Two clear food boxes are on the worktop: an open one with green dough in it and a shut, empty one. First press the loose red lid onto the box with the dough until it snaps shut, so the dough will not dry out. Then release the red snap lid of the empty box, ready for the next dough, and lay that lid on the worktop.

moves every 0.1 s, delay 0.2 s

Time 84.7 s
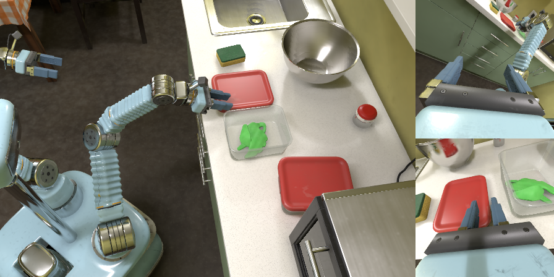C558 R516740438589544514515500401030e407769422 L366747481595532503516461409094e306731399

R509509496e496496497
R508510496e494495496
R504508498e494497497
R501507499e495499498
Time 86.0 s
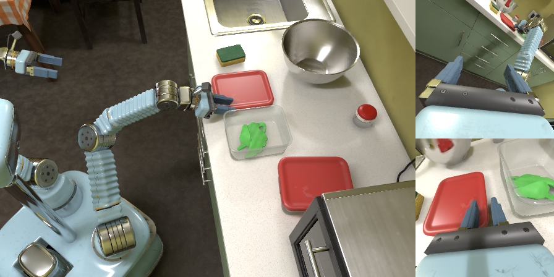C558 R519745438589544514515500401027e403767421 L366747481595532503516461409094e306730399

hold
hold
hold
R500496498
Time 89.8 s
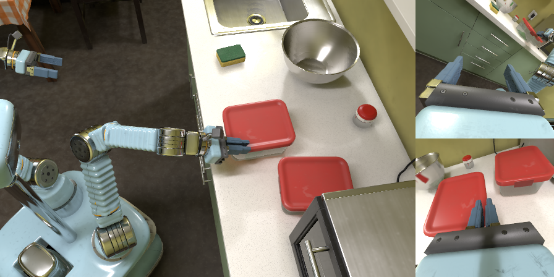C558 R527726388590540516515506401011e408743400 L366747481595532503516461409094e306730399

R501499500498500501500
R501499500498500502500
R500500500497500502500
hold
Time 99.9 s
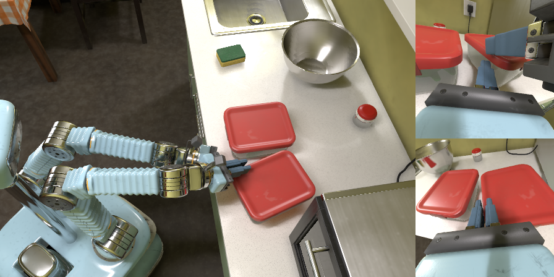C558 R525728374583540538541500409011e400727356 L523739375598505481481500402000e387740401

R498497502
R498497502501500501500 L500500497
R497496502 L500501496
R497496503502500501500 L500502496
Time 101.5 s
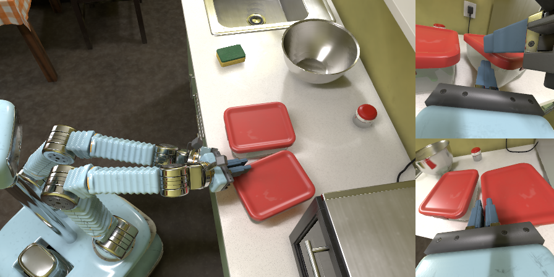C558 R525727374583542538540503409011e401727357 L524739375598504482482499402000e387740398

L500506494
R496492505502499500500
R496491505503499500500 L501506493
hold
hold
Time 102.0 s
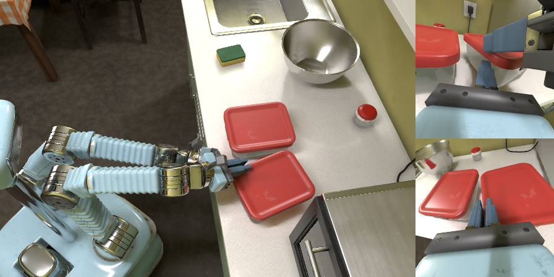C558 R525728374583542538540503408011e401727357 L524739375598504482482499402000e387740397

hold
R494491506 L500507493
L501508492
R494493506503499500500
R496497506 L501506492
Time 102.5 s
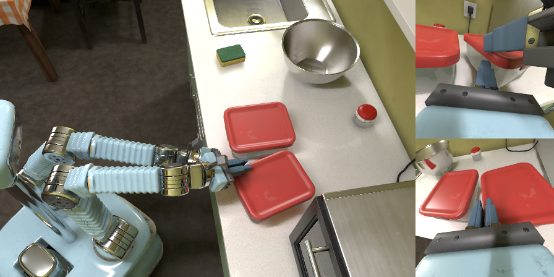C558 R525727374582542538540504408011e401727357 L524739375598503482482499402000e387740397

hold
hold
hold
R497498503 L501503493
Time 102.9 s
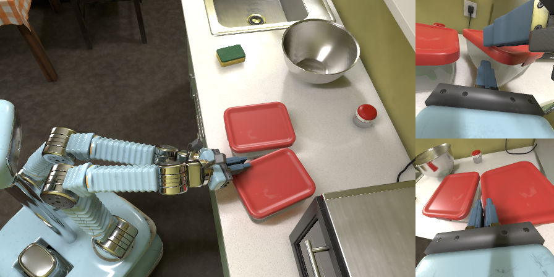C558 R525726375583541538539504408011e400727358 L524740374598503482482499402000e387741396

R497499502501498500500 L500500495
R498500501500498500500 L499498497
R498500501499499499500 L498496499
R498500500499499499500 L497495501
R498499499499499499500 L495494503
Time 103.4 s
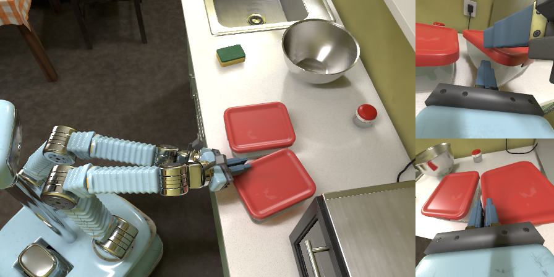C558 R525726374583541538540504409011e400727357 L524740374598505482482499402000e388741398

L490496508
R499498499 L486497512
R499498499 L488498509
hold
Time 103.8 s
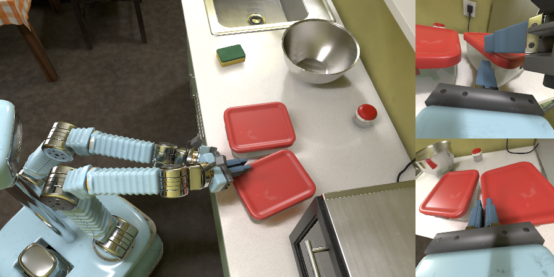C558 R525727374583541539541503409011e400727356 L523739376598505481481500402000e386739401

hold
hold
hold
hold
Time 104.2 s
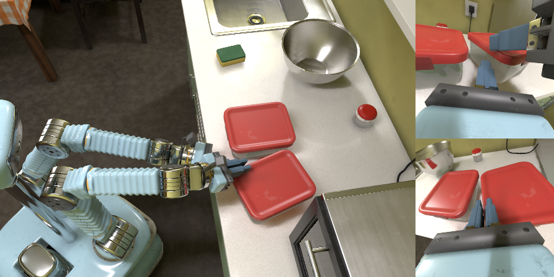C558 R525727374583541539541502409011e400727356 L520739378598505481481500402000e383737401

hold
R497497501
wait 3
R499498499501500500500 L482498507
R501499499503500501500 L464498517
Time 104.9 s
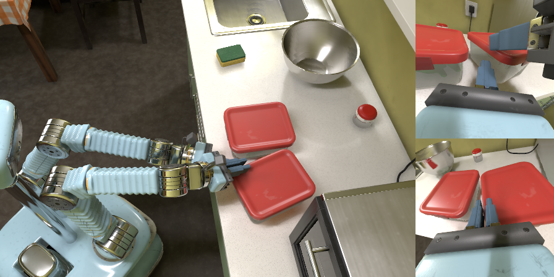C558 R525727374583541538541502409011e400727356 L520739378598505481481500402000e383737402

R508498501503503501500 L455497527
R517498503501505500500 L458499533
R522499504500507500500 L460499538
R522498504500507499500 L460499540
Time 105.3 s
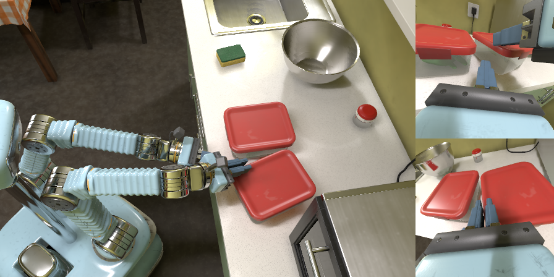C558 R525727374582541539541505409011e401727357 L511739383598505481481500402000e372731403

R522497504500507499500 L457499539501499501500
R522498504500507499500 L456499536
R522498503500507500500 L453499534500498501500
R522498505500507499500 L452499532500498501500
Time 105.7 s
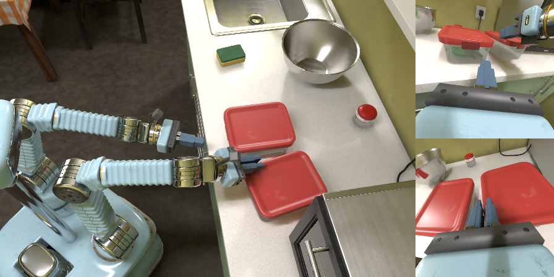C558 R536727376586541530531505405011e409726362 L493739400598505482482500402000e356726413

R522497504500507499500 L450500529501498501500
R522498504500507499500 L449500529501498501500
R522498503500507500500 L449500528500497501500
R521498503500507499500 L450500528500497501500
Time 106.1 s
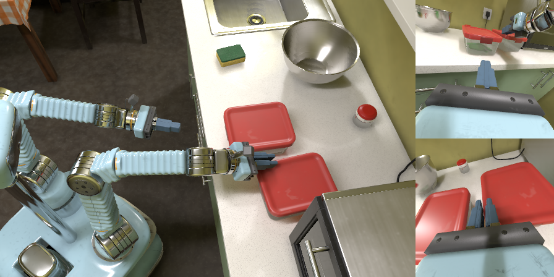C558 R545727378589541521521505402011e417727368 L474739414599506484484500401000e336725422

R517498502500506499500 L450500528500497501500
R512497502500504499500 L450500528501497500500e450520518
R506494501 L454500526500497500500e454522519
R502492500 L458500523
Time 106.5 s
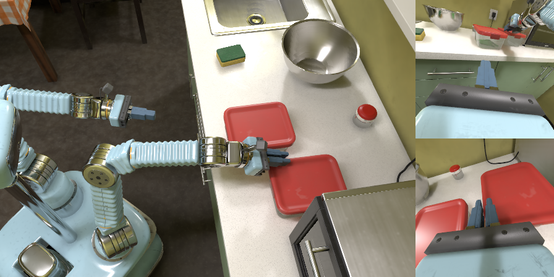C558 R554727379590541512511505401011e426729374 L453739426599507488488500401000e315730428

R499490499 L458499524500498501500
R499488499 L455500525501497501500
R499485499 L452500527501497501500
R499483499 L450500528501497501500
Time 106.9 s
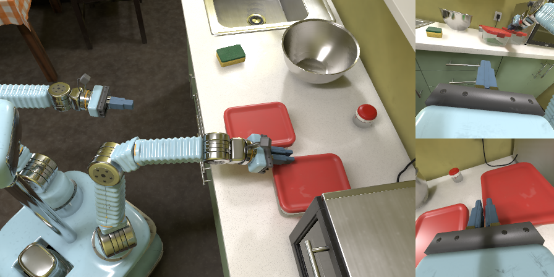C558 R556725379591541511510505401011e428729375 L435740436599507491491499400000e298738431

R499484499 L449500528500497502500
L450499528500497501500
L460499523
L477499513501499501500
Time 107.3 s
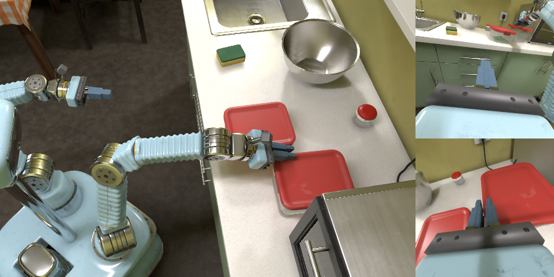C558 R556719379591541511510505401011e431729375 L415740447600508495495500400000e284744419

hold
hold
hold
hold
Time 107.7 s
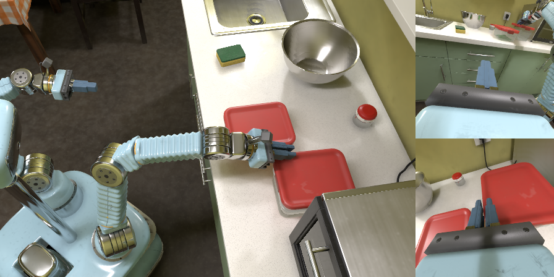C558 R556719380591540511510505401011e431729375 L405741454600509497497500400000e279748414

hold
R500498498 L500498499
R501499498
hold
L500499499
hold
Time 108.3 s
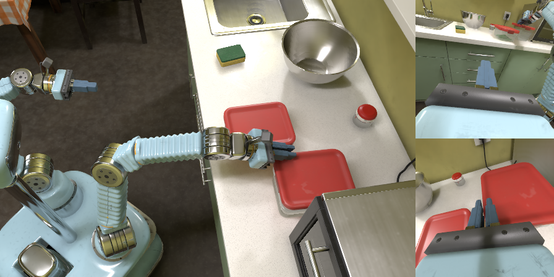C558 R556719379591541511510505401011e431729375 L405740454600509497497500400000e279747413

hold
R489494516500498500500
R479491533500495500500
R472492545500494500500
R471496546500494500500
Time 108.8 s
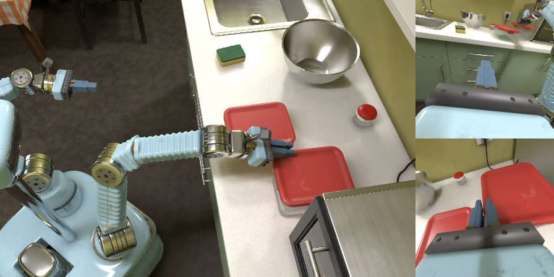C558 R554718383590541513512505401011e430729375 L405741453600509497497500400000e279747414

R471498546500493500500
R471498545500493500500
R471498545500493500500 L500498499
R471499547500493500500
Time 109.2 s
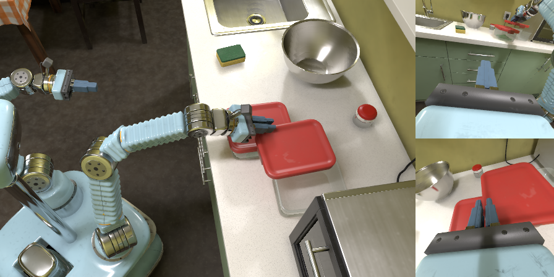C558 R542717403589541521521505402011e422731381 L405741454600509497497500400000e279747414

R471499547500493500500e484509518
R471498546500493500500e486512522
R472498545500493500500e489514523
R472498545500493500500e490516523
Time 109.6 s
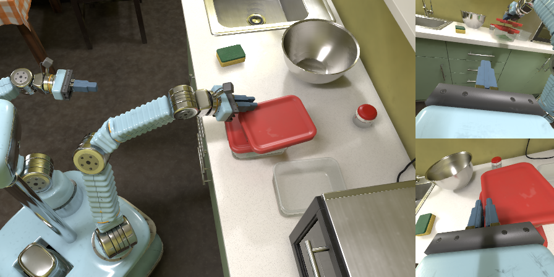C558 R530717422587541529530505405011e414733387 L405740454600509497497500400000e280747414

R472498545500493499500e492517524
R471498545500493499500e494519526
R471498545500493500500e498523529
R472500544500494500500e503526532
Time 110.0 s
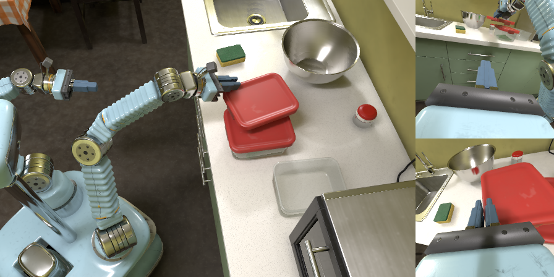C558 R519717441583540538539505408011e410740396 L405740454600509497497500400000e279747414

R473505544500494500500e503530532
R475512541501494500500e501532531
R481524530501495500500e487527521
R488536519500497500500e471517508
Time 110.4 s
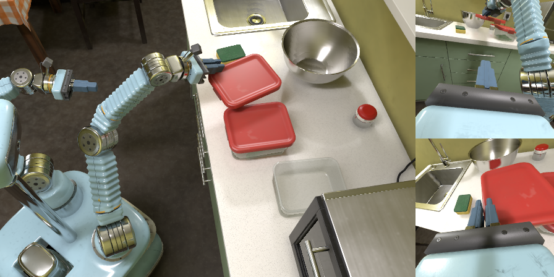C558 R507719460580541544547505412011e410750409 L405740454600509497497500400000e280747414

R494541507e465508498
R498541501e468503494
R500533498500500500500e477500492
R500523499e485497492
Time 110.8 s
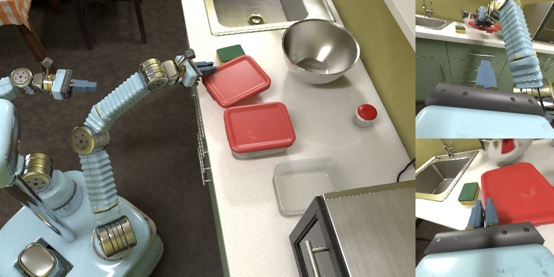C558 R503734468578540548550505414011e401758414 L405740454600509497497500400000e280747414

R500511499e493498495
hold
hold
hold
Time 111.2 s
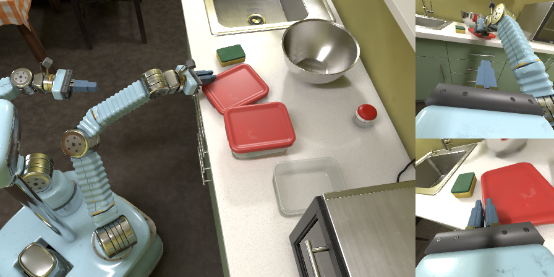C558 R503742468578540548551505414011e394757411 L405740454600509497497500400000e280747414

hold
hold
R501498498
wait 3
R500500499
R500501499
hold
hold
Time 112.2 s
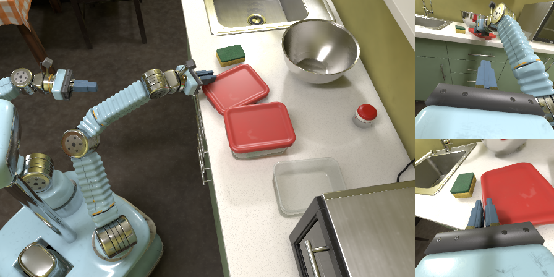C558 R503742467578541548550505414011e394757411 L405740454600509497497500400000e280747414

hold
R500498498500500500529 L500499499500500500540
R500497498
hold
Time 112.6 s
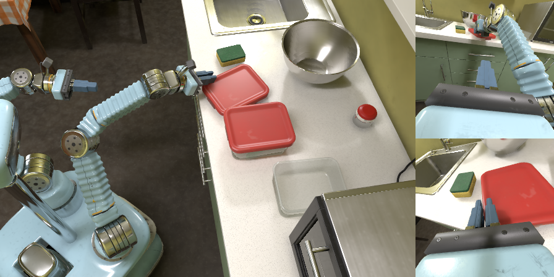C558 R503743467578541548551505414011e394758411 L405740454600509497497500400000e280747414

R500495499
R499485498
R497475494
R488470485
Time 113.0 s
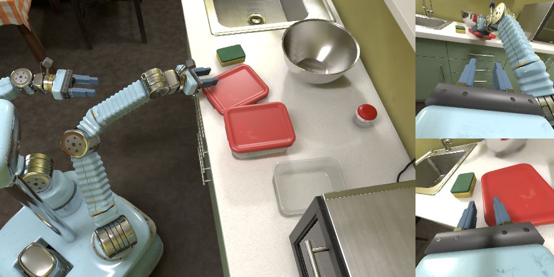C558 R503741467578541548551505414040e394757411 L405741454600509497497500400040e280747414

R477471477
R470472470 L500498498
R469474468
R469475468e480495483
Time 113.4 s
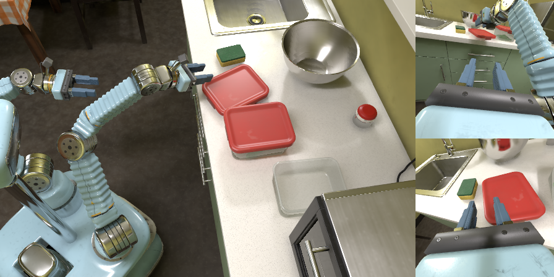C558 R496730461578540548551505414040e393753407 L405741454600509497497500400040e279747414

R471477470
R481484480
R493493491
hold
